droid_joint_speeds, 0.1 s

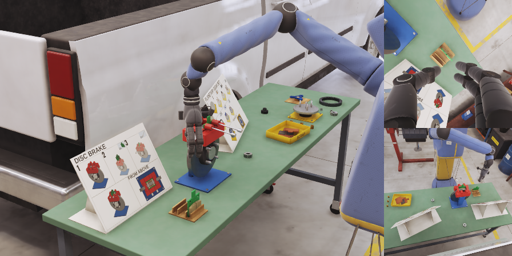R joints 118 2 -110 88 -64 34 43, 719 222 260, -11 12 -99, -72 68 16, 31, tips 0 -28 176, 15 26 178, -15 25 178. Torso joints 647. Base. Camera -343 1772 1125, 52 -76 -38, -82 -57 0

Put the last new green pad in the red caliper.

[-0.12, -0.13, -0.14, 0.01, 0.23, -0.14, 0.15, 0.80, 0.000, 0.000, 0.000, 0.000, 0.000, 0.000, 0.000, 0.000, 0.000, -0.013, 0.000, 0.000, 0.00]
